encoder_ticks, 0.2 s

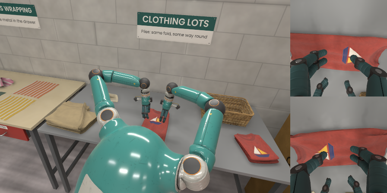R joints 138 26 -90 78 -62 76 53, 470 131 109, -6 13 -99, -92 -40 0, 55, tips 0 -37 146, 12 35 147, -12 35 147. L joints 141 93 -103 126 -70 74 81, 428 234 111, 5 -13 -99, 92 40 0, 55, tips 0 37 146, 12 -36 146, -12 -36 146. Torso joints 357. Base. Camera -343 -314 828, 68 51 -52, 62 -78 4
3622,2348,1022,2930,1337,2914,2655,55,0,-37,146,12,35,147,-12,35,147,3656,3105,877,3483,1248,2889,2975,55,0,37,146,12,-36,146,-12,-36,146,357,0,0,2048

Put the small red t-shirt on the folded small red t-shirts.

3607,2348,1013,2943,1324,2896,2659,55,0,-37,146,12,36,147,-12,36,147,3641,3100,860,3493,1225,2861,2982,56,0,37,146,12,-36,147,-12,-36,146,357,0,0,2048
